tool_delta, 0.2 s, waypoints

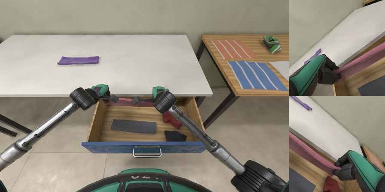R 58 508 358, 1 99 13, 2 -13 99, 0, tips 16 40 125, 23 53 126, 3 49 127, -12 47 122, -28 49 109. L -193 509 373, 0 99 14, -2 14 -99, 0, tips 15 -40 125, 21 -53 126, 3 -50 125, -13 -47 122, -28 -49 110. Base. Head 0 49. Camera 1359, 0 79 61, 100 0 0

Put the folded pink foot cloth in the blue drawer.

R500499514t505541476i496477488m503486492r500500500l500500500 L500501515t506459476i497525488m502511494r500500500 B500500500
